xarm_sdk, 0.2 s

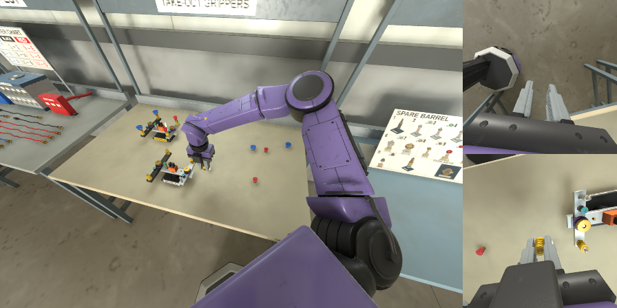R 523 -139 138, -1 -1 -100, 70 71 -1, 17. L 351 429 221, 0 0 -100, 96 27 0, 26. Base. Head -30 48. Camera 118 -39 669, 58 -33 -75, -50 -87 0
right.set_servo_cartesian([523.1, -139.1, 138.0, -179.2, 0.2, 135.5])
right.set_gripper_position(158)
left.set_servo_cartesian([350.6, 429.2, 221.3, -179.9, -0.3, 105.8])
left.set_gripper_position(235)
base.move(0.0, 0.0, 0.0)
head.move(-29.9, 48.4)

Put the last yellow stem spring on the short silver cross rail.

right.set_servo_cartesian([538.6, -74.0, 148.5, -179.7, 0.0, 135.6])
right.set_gripper_position(1)
left.set_servo_cartesian([350.4, 429.2, 221.3, -179.9, -0.2, 105.8])
